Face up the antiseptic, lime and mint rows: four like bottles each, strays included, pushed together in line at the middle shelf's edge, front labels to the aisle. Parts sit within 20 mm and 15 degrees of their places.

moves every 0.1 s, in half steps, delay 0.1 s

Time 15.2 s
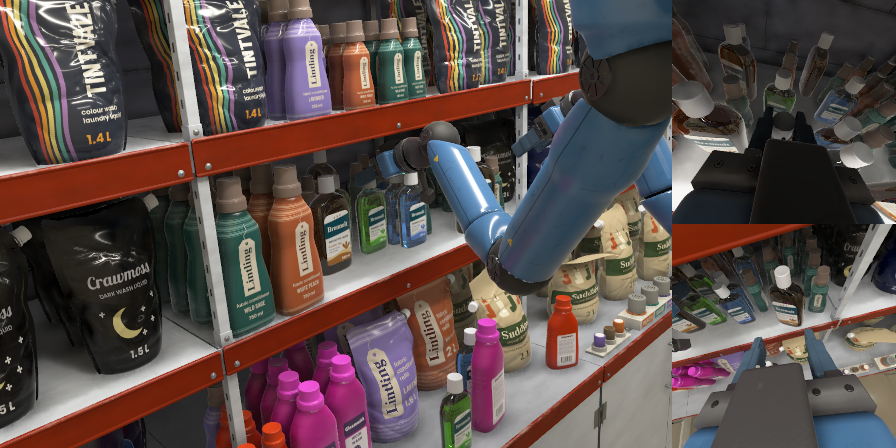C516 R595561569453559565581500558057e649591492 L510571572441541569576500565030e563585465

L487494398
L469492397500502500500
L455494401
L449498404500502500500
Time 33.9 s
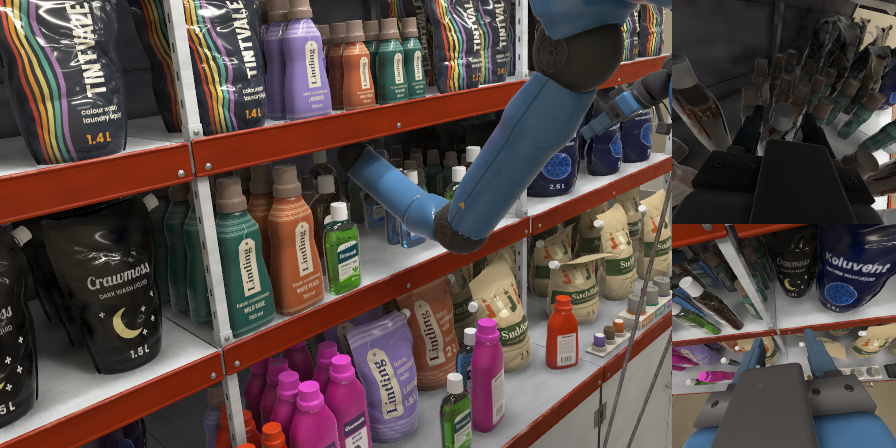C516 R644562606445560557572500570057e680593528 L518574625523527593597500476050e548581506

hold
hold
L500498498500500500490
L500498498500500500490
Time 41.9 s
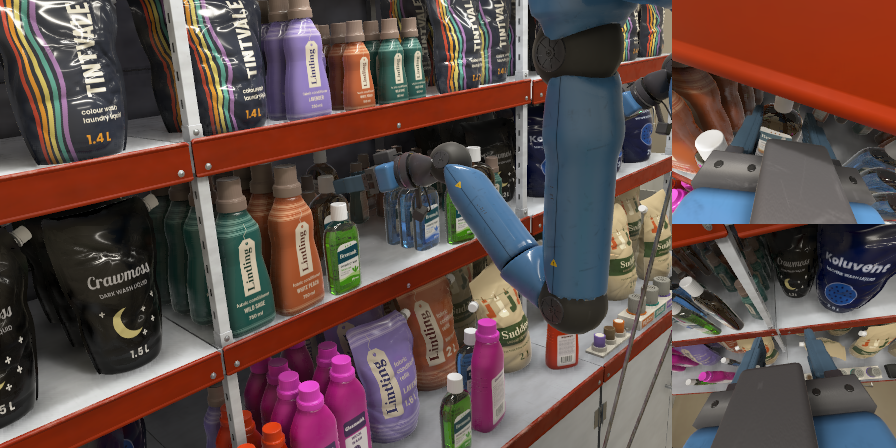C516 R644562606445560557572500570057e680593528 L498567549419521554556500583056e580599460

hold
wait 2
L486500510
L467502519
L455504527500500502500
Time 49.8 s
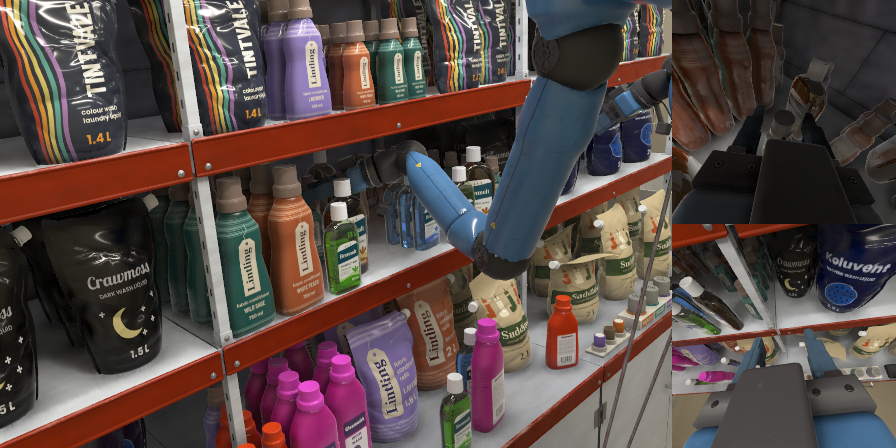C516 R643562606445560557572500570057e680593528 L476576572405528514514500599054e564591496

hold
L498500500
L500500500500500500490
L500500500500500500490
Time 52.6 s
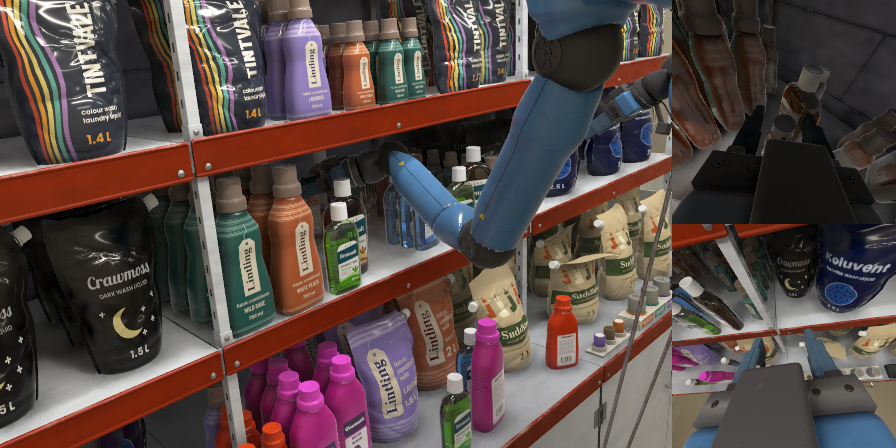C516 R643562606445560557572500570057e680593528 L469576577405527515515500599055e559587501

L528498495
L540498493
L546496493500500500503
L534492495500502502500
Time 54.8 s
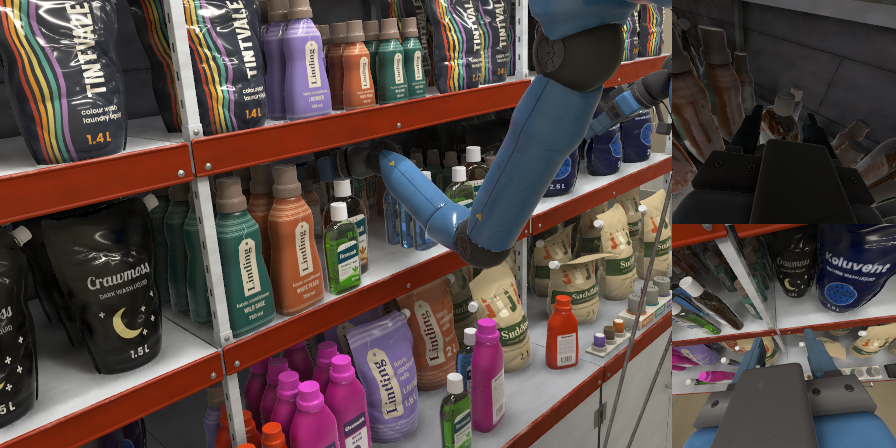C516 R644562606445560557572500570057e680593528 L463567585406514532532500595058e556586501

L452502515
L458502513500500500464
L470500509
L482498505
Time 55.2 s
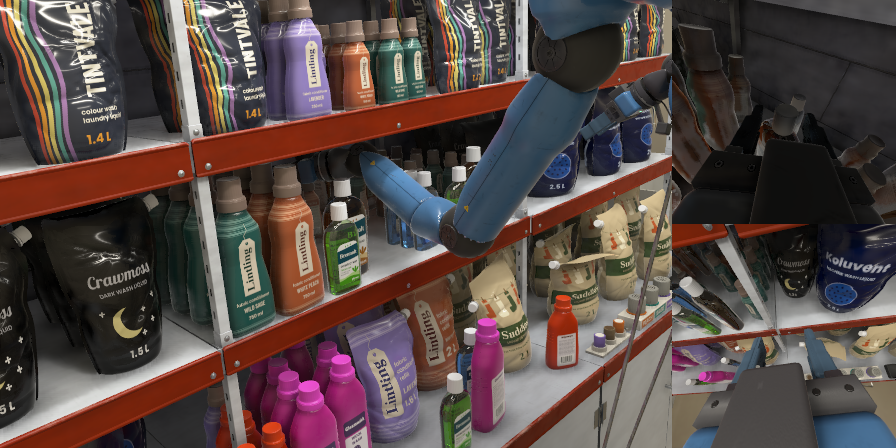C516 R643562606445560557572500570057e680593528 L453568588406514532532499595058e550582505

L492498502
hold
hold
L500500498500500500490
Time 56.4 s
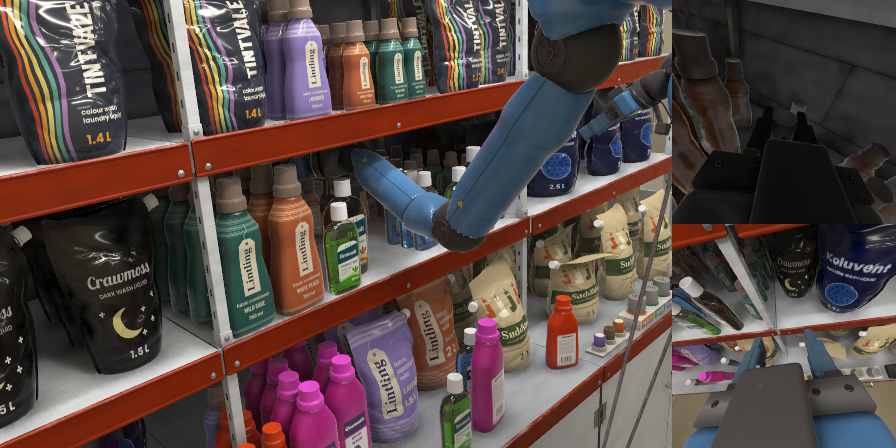C516 R643562606445560557572500570057e680593528 L450566589406514532532500595032e548580507

hold
hold
hold
hold
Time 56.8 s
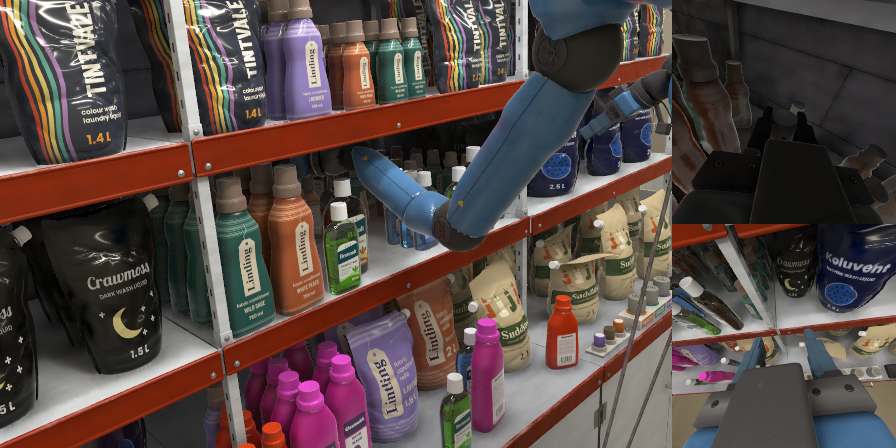C516 R643562606445560557572500570057e680593528 L450565589406514532532500595032e548580507

L502494498
hold
hold
hold
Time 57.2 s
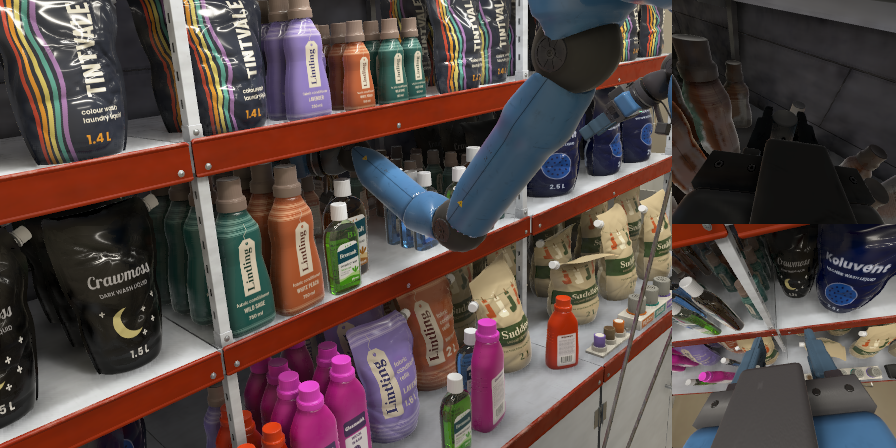C516 R643562606445560557572500570057e680593528 L450565589406514532532500595032e548580507

L506494498
L520490505500504502500
L536488513500508502500
L557490522500512500500
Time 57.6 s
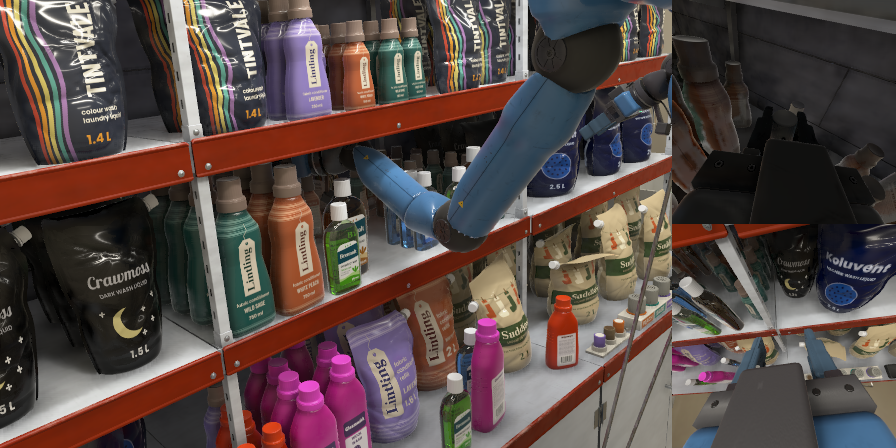C516 R643562606445560557572500570057e680593528 L452564589407514533533500594032e549581507

L577494526500516500500
L589494525502518502500
L589494519502516502500
L584496507500514500500
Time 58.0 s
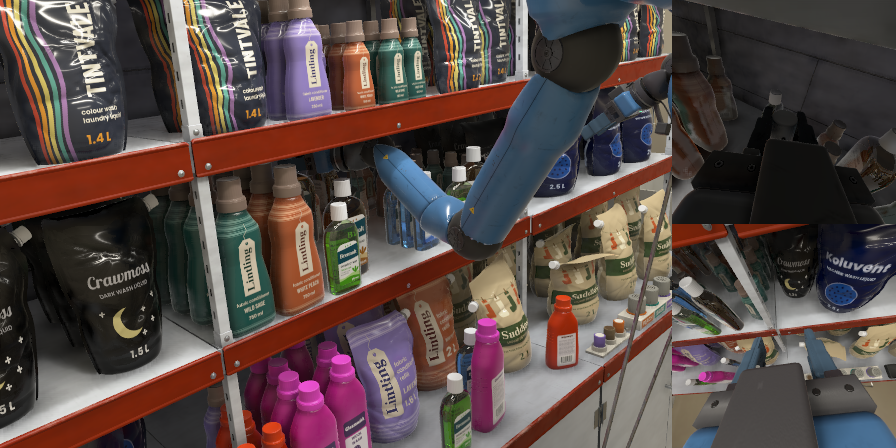C516 R643562606445560557572500570057e680593528 L467563595411513543544500590032e556585504

L576496492500510500500
L569496474500508502500
L563496460
L552496444500500500500
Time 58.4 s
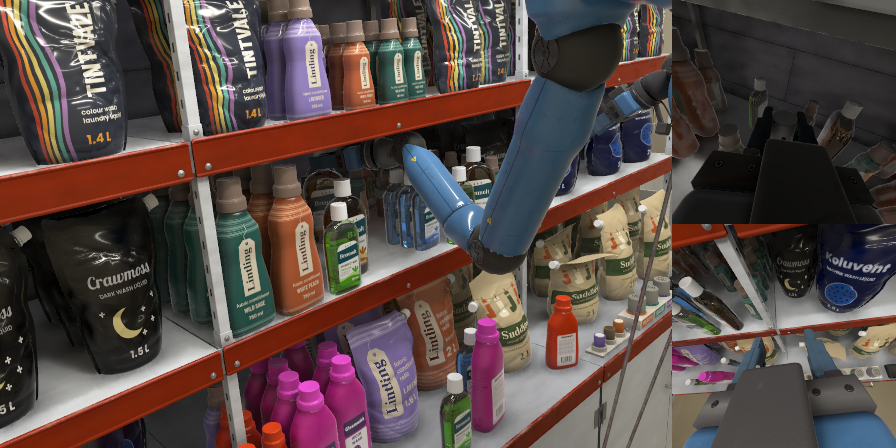C516 R643562606445560557572500570057e680593528 L485563594415514551551500586032e563590498

L540496431502494500500
L524494421502486502500
L507494416500480502500
L484496425500472500500
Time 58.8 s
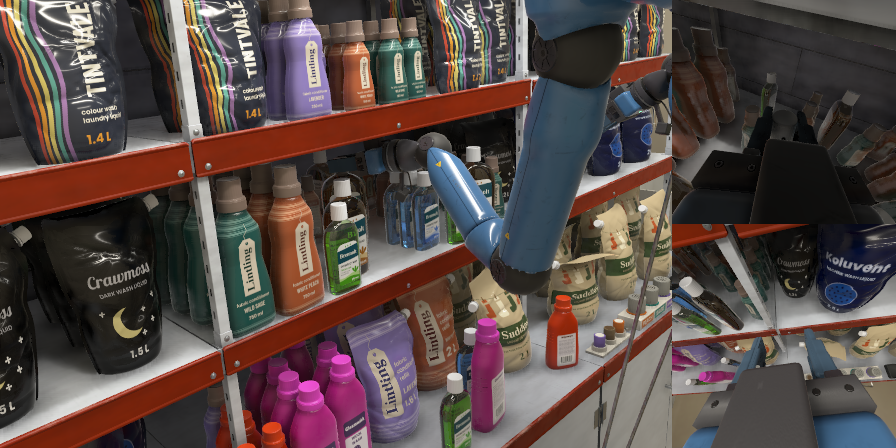C516 R643562606445560557572500570057e680593528 L494563579413513548548500588032e570595487

L466500441500464500500
L455498461500462500500
L451498474500462500500
L446498486502462502500
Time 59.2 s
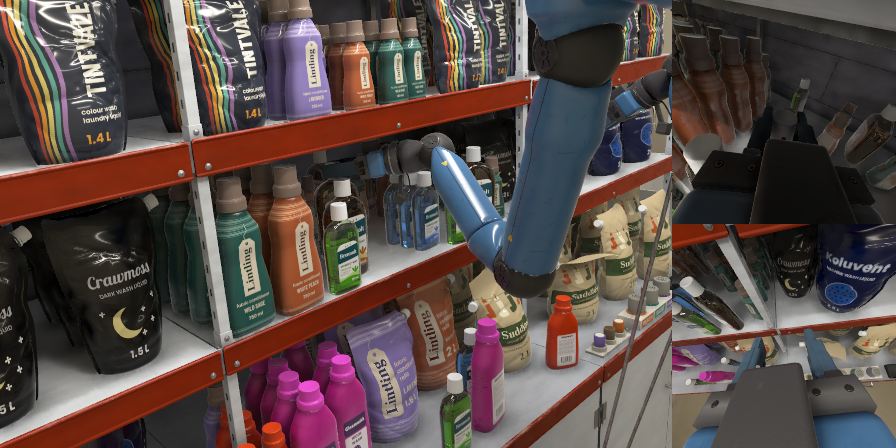C516 R643562606445560557572500570057e680593528 L488563566404514526526500597032e569595487

L448500492502464502500
L460502497500474500500
L474506497500482500500
L488512498
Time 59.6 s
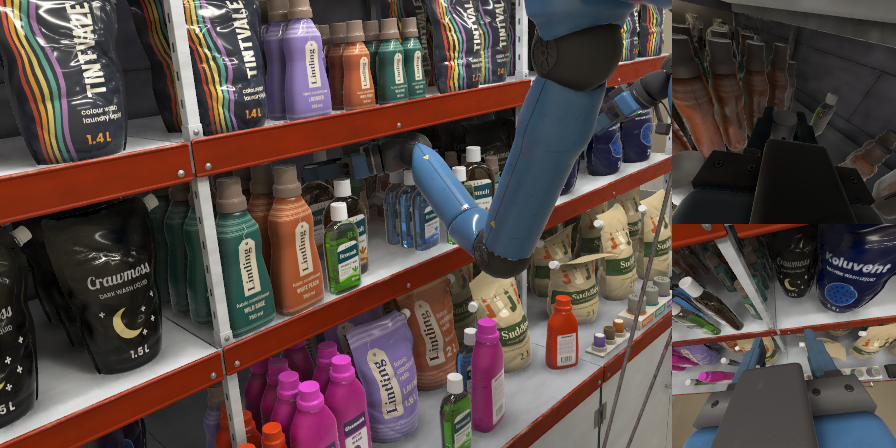C516 R643562606445560557572500570057e680593528 L477564565401513501501500600032e564590498

L498516498500498500526
L502510498
L502500498
hold
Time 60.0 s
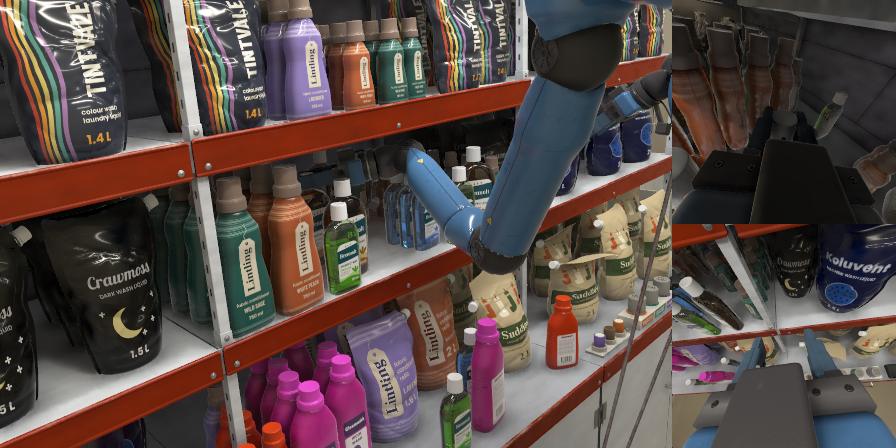C516 R643562606445560557572500570057e680593528 L475567565401513497497500600032e563589499

hold
hold
hold
hold
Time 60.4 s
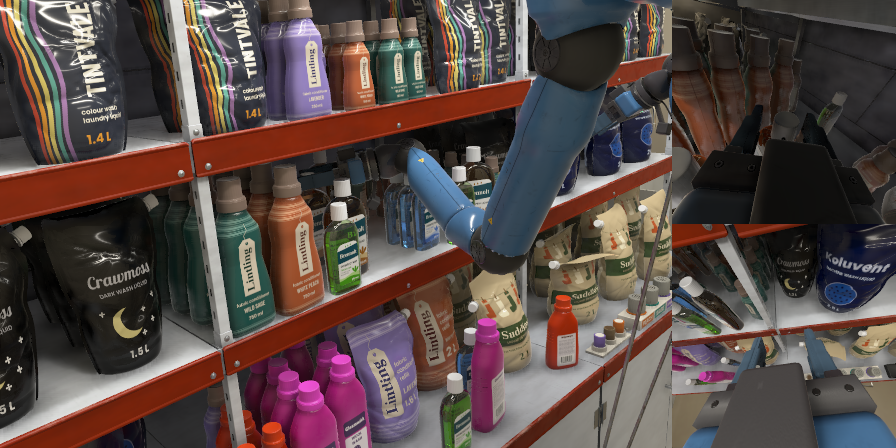C516 R644562606445560557572500570057e680593527 L475567565401513497497500600058e563589499

hold
hold
L516498500
L532498501
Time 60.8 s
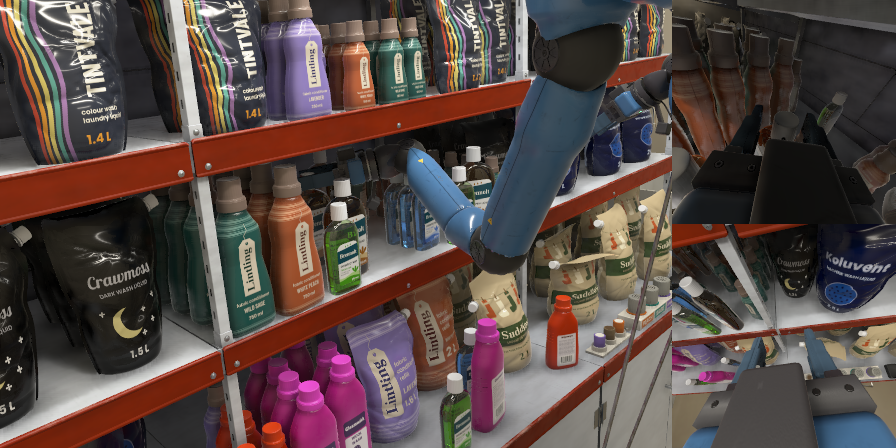C516 R643562606445560557572500570057e680593528 L475567565401513497497500600058e563589499

L546496501
L554496500500502500500
L562494494500510500500
L566490488500518500500
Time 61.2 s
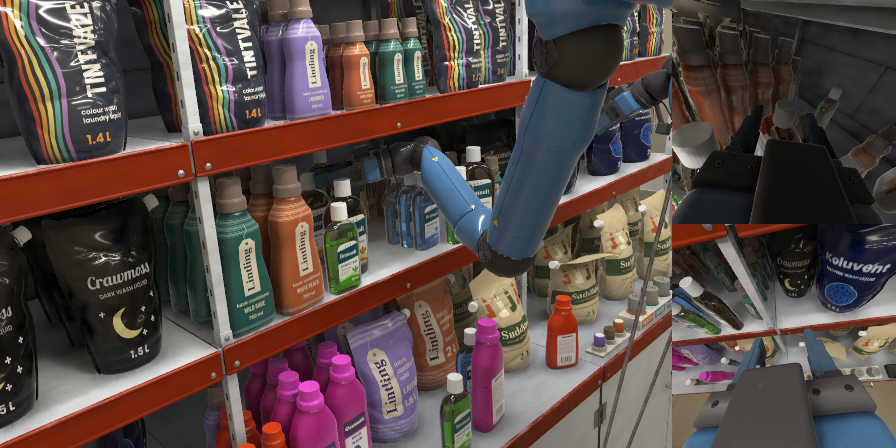C516 R643562606445560557572500570057e680593528 L484567565401513498498500600058e567591497

L575488480500524500500
L581490472500528500500
L567492460500528498500
L548496445500528498500
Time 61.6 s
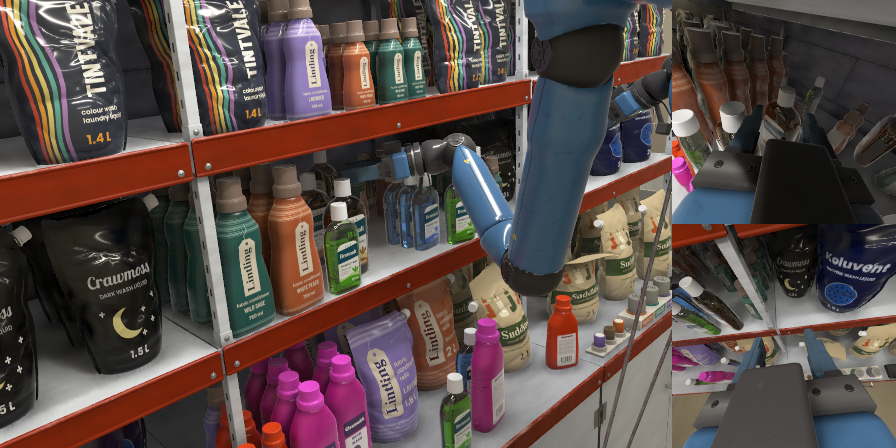C516 R643562606445560557572500570057e680593528 L501565561402514515515500599058e574596484

L524504439498530498500
L506510438498532496500
L498512440498532494500
L496510446498530494500
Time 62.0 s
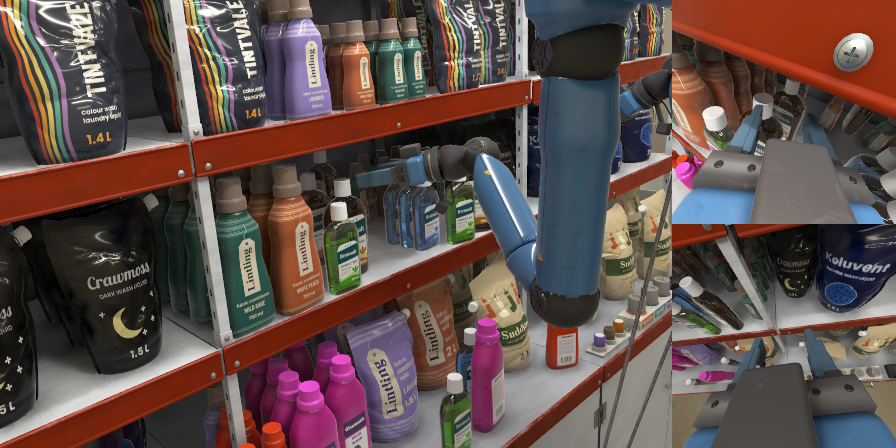C516 R644562606444560557572500570057e680593528 L508565548409517538538500592058e579599462

L497506460498522496500
L499502474498514498500
L498500486498508498500
hold
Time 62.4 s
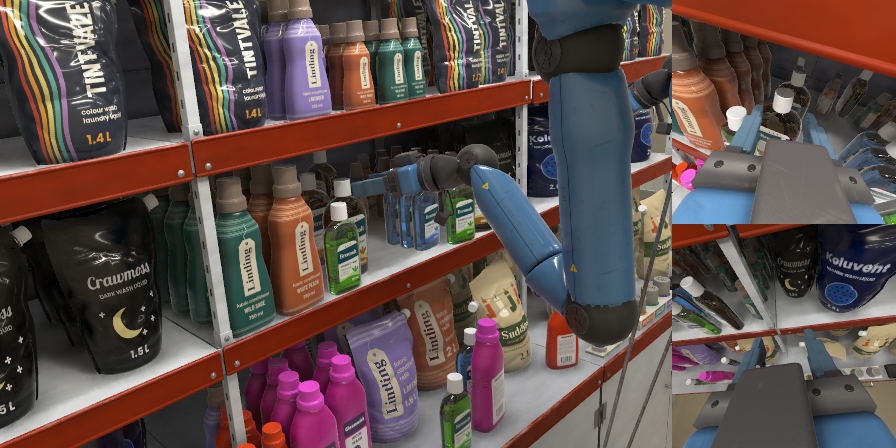C516 R644562606445560557572500570057e680593528 L507567539418520553554500584058e586598448

hold
L500500500500500500500
L500500498
hold
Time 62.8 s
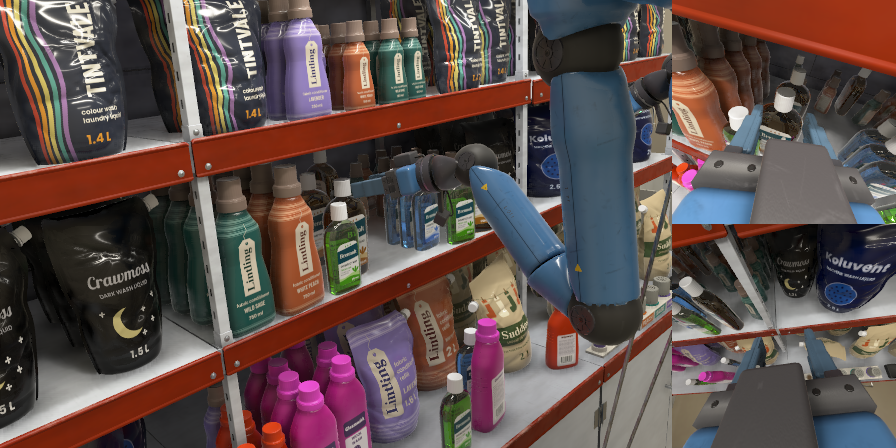C516 R643562606445560557572500570057e680593528 L507567538419521554555500583058e587598448

hold
hold
hold
L498502502
hold
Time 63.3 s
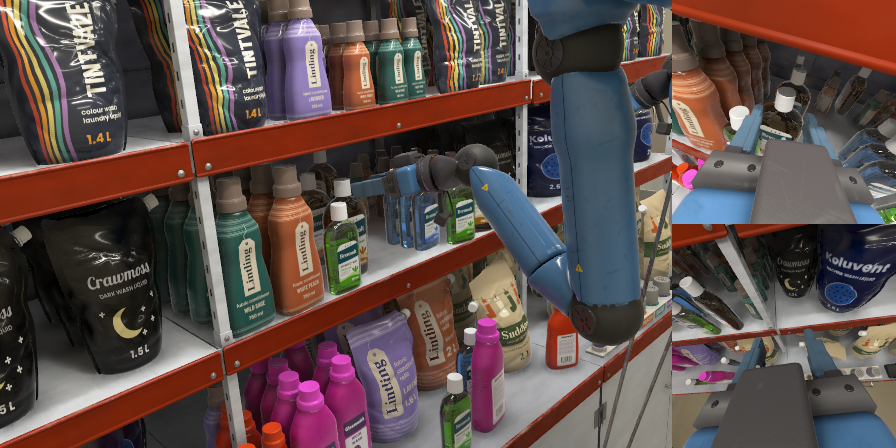C516 R644562606445560557572500570057e680593528 L507567538419521554555500583058e587598447

hold
hold
L484500510
L467500521
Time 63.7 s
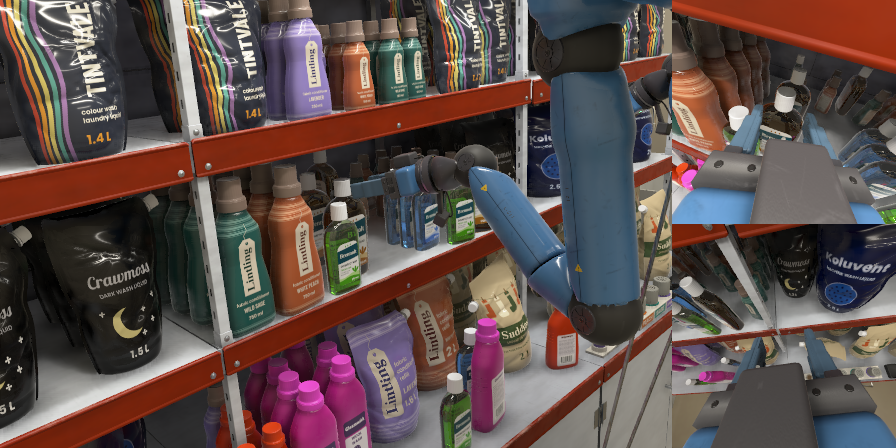C516 R644562606445560557572500570057e680593528 L506567538419521554555500583058e587598448

L455502531
L449502534500502500464
L457500527
L471500517
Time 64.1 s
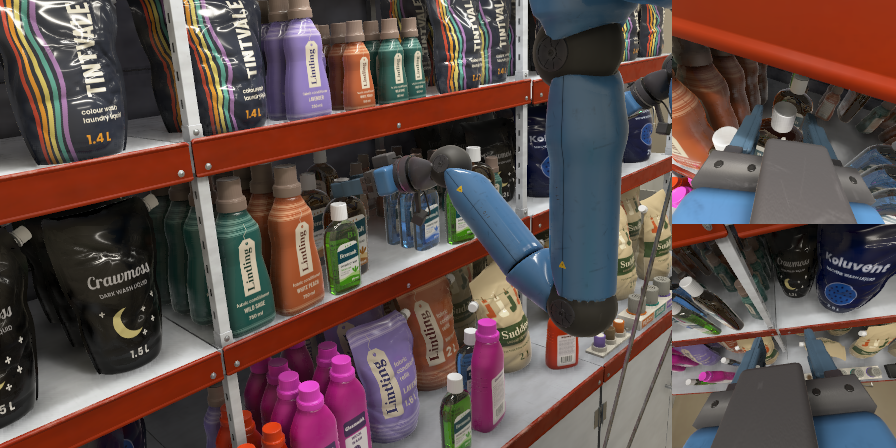C516 R643562606445560557572500570057e680593528 L496568545419521555556500583058e582599457

L488498506
hold
L502498498
L500500500500498500490
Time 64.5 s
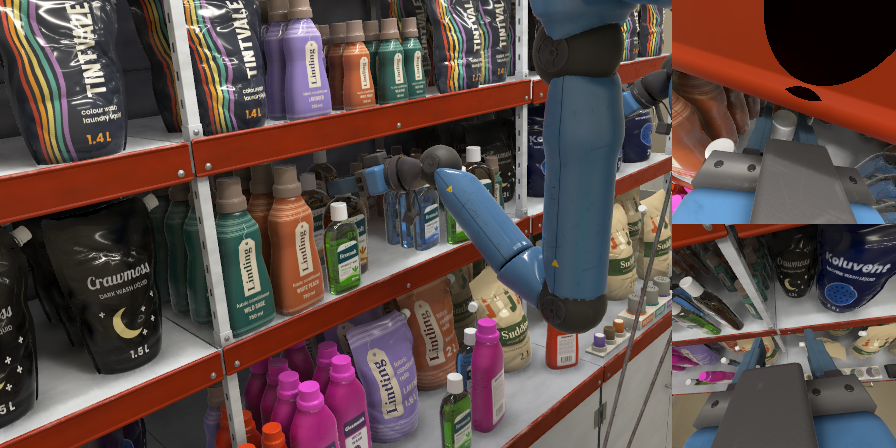C516 R644562606445560557572500570057e680593528 L494568547419521555556500583032e580599460

L500500500500498500490
L500498500500500500490
L500494498
L500490498
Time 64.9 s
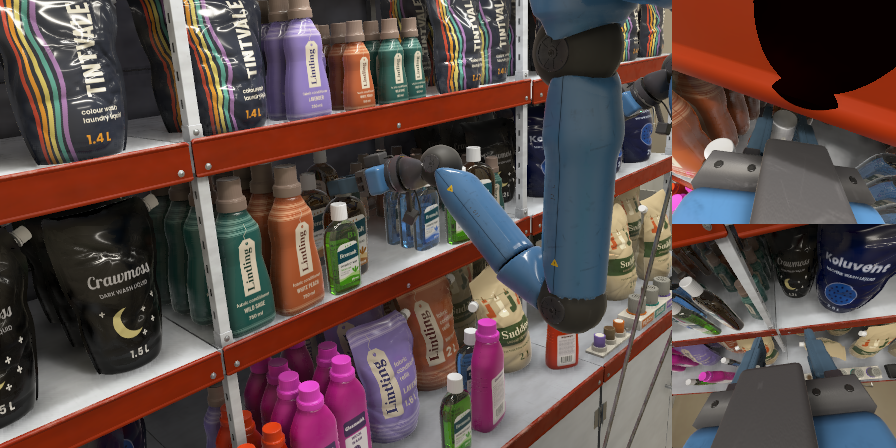C516 R643562606445560557572500570057e680593528 L494568547419521554555500583032e580599461

L502482500502500500500
L502480500
L502486498
L502490498
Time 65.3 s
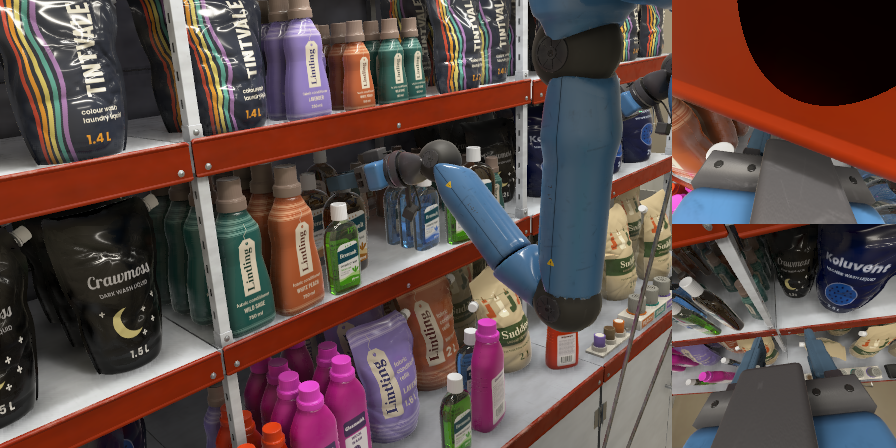C516 R643562606445560557572500570057e680593528 L493565547419521554556500583032e579599462

hold
hold
hold
hold
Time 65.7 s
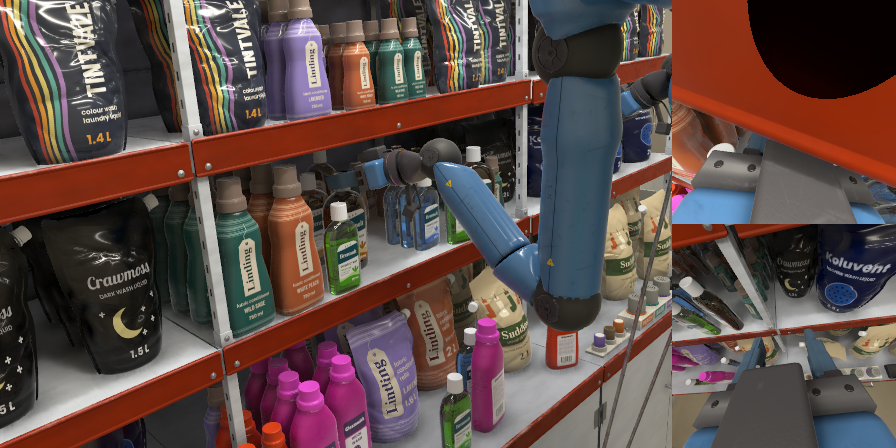C516 R643562606445560557572500570057e680593528 L493565547419521554556500583032e579599462

L502496498
hold
hold
L492492510
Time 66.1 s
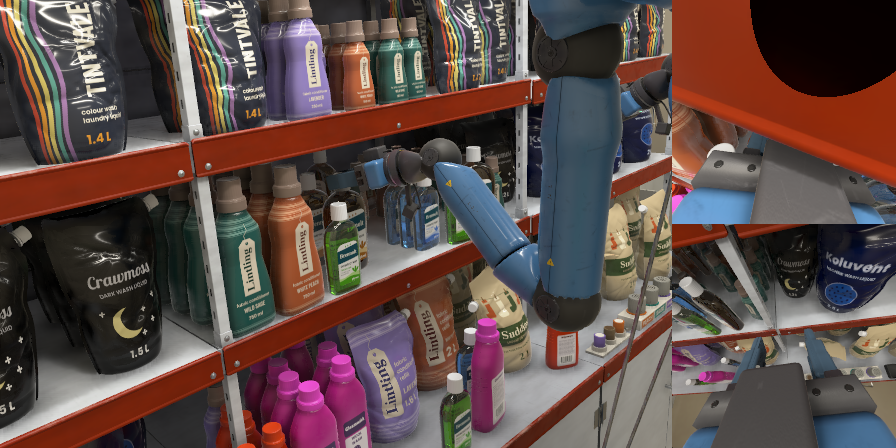C516 R643562606445560557572500570057e680593528 L493565547419521554556500583032e579599462

L479490523500502502500
L467494537
L461500543
L469502535
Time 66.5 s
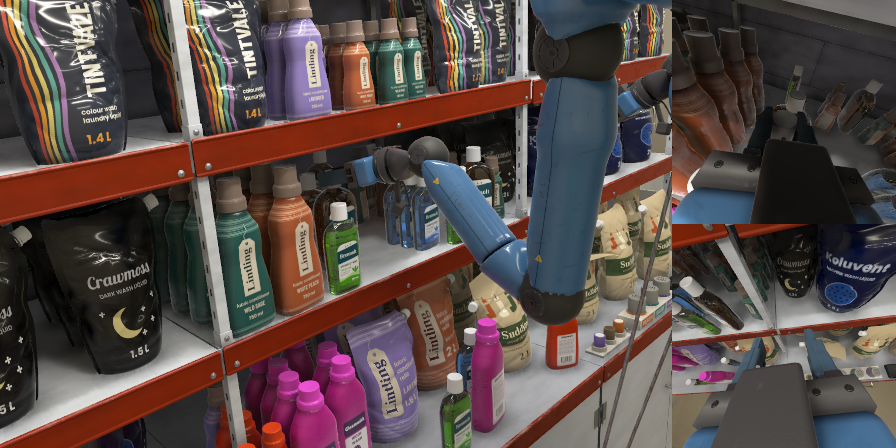C516 R643562606445560557572500570057e680593528 L488564553419521555556500583032e575599467

L483506521
L496512508
L502514500502500500526
L504510496
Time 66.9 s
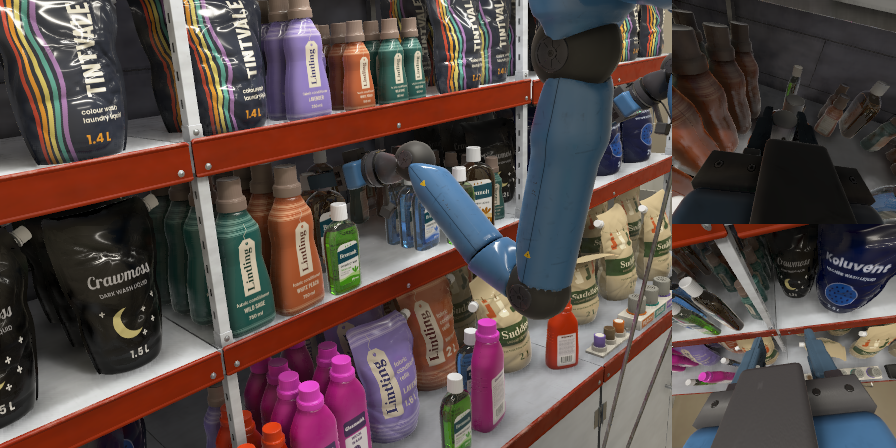C516 R643562606445560557572500570057e680593528 L484567558419521555556500583032e571598472

hold
hold
L498502500498500500500
hold
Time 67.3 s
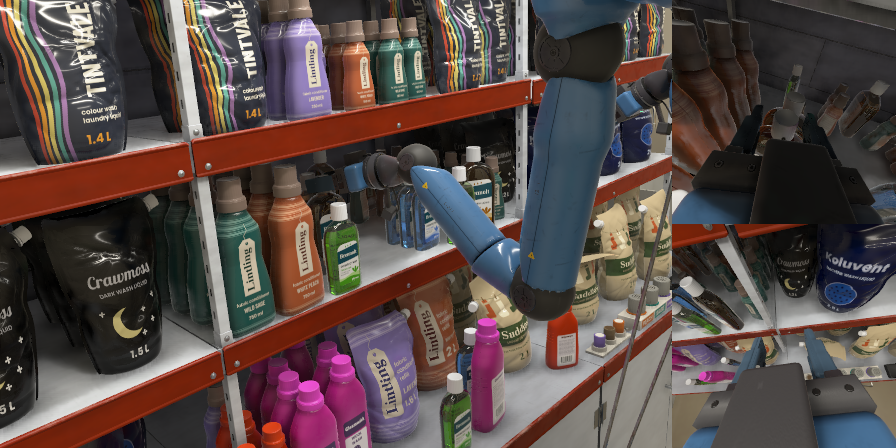C516 R644562606445560557572500570057e680593528 L484567557419520555556500583058e572598471

hold
L502500500
hold
hold
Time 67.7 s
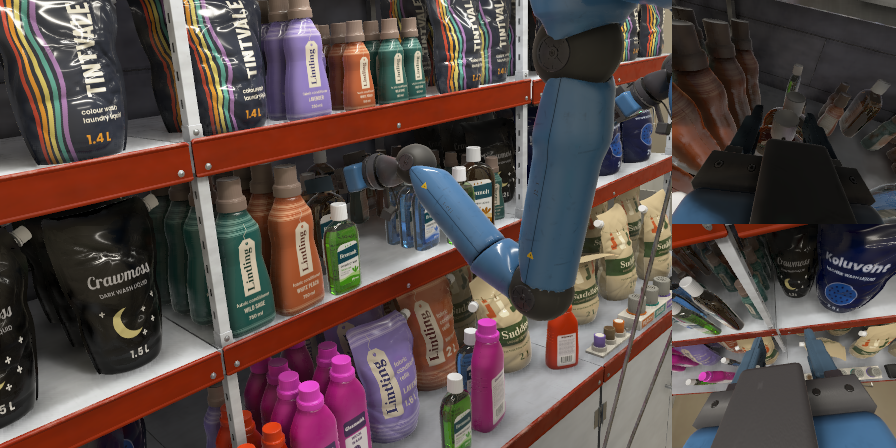C516 R643562606445560557572500570057e680593528 L484568557419520555556500583058e572598471

hold
hold
hold
L498500500
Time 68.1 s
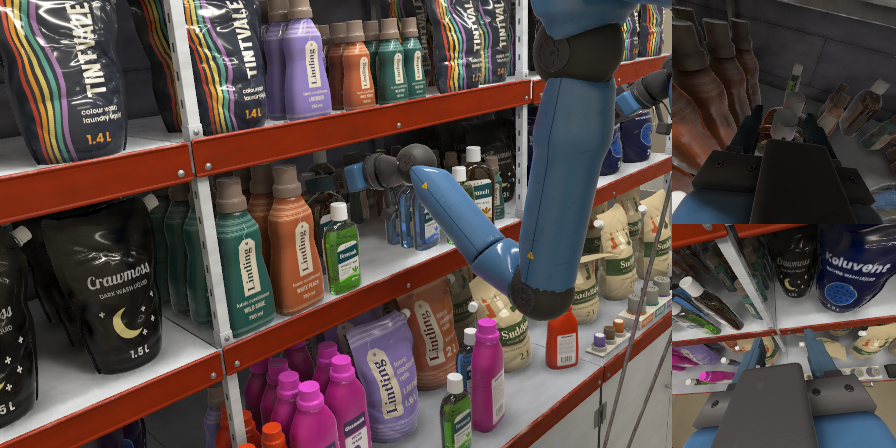C516 R644562606445560557572500570057e680593528 L484568558419520555556500583058e572598471

L498500500
hold
hold
L512498492
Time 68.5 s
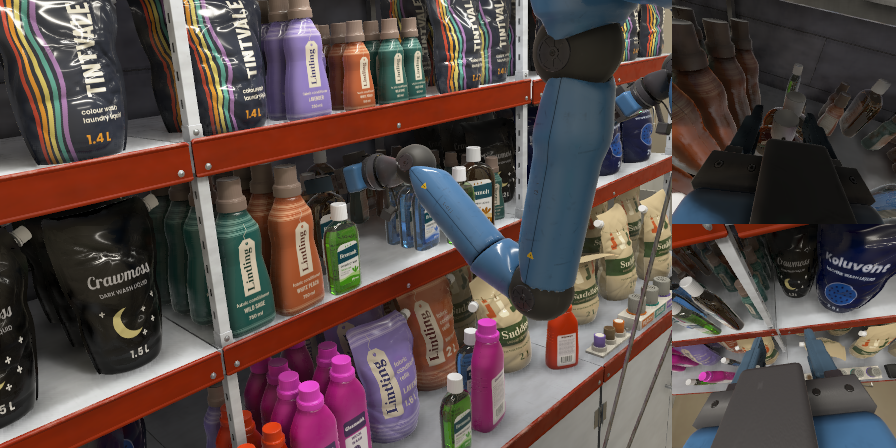C516 R644562606445560557572500570057e680593528 L484568558419520555556500583058e572598471

L527498483
L537498475
L543496475
L544496493502502500500
